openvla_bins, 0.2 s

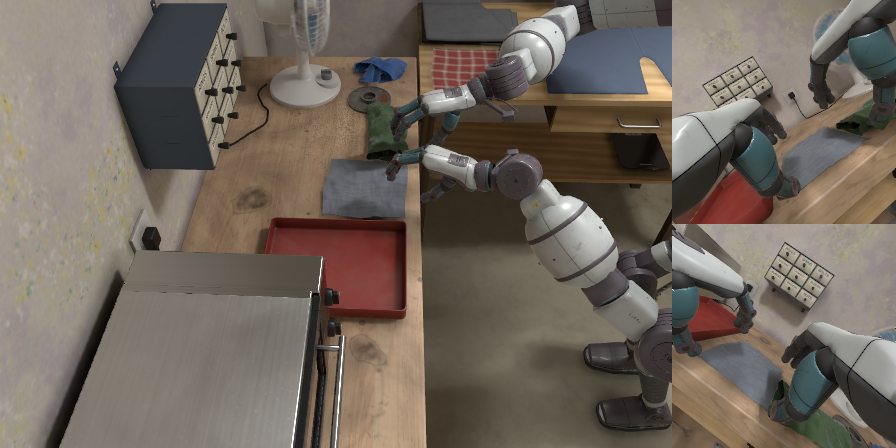R 193 -207 1456, -46 63 62, -88 -24 -41, 75, tips 21 10 153, 30 106 155, 6 106 154. L 172 -92 1364, -54 40 74, 77 59 24, 75, tips 21 -10 153, 30 -105 155, 6 -106 155. Base. Camera 1855, -4 -67 -74

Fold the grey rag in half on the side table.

128 129 129 128 128 128 164 128 126 128 128 130 128 128 130 128 128 129 129 128 128 128 163 128 130 128 128 127 128 128 127 128 128 128 128
